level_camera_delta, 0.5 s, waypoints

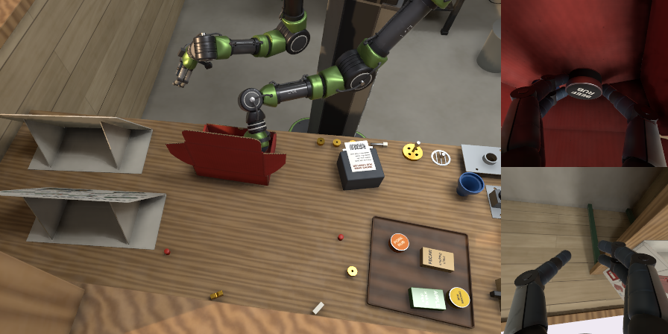R -321 974 980, -58 81 -7, 10 -1 -99, 39, tips 0 -29 146, 12 28 147, -12 28 146. L -62 1030 601, -35 85 -40, 76 0 -65, 46, tips 0 32 145, 12 -30 146, -12 -31 147. Base. Camera 1057, -4 86 51, 100 4 0

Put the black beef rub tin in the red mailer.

R500500500500500500499t500500500i500500500m500500500 L500500500500500500510t500504500i500494500m500494500 B500500500
